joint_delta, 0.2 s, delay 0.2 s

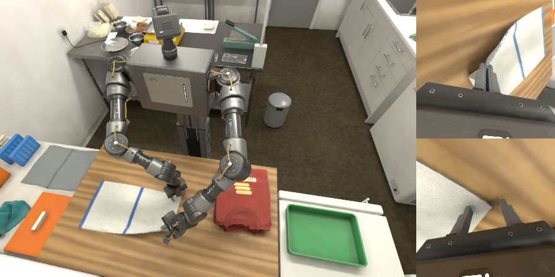R joints 69 -11 -111 72 -64 -17 127, 431 71 21, 5 5 -100, -72 70 0, 58. L joints 75 19 -113 64 -26 19 -69, 619 68 79, 8 -61 -79, -55 -69 47, 3. Torso joints 934. Base. Camera 835 368 1143, -58 -16 -79, -23 97 -3

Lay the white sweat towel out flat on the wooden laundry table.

R493497496487507500490500 L500500500500500500501497 B500500500
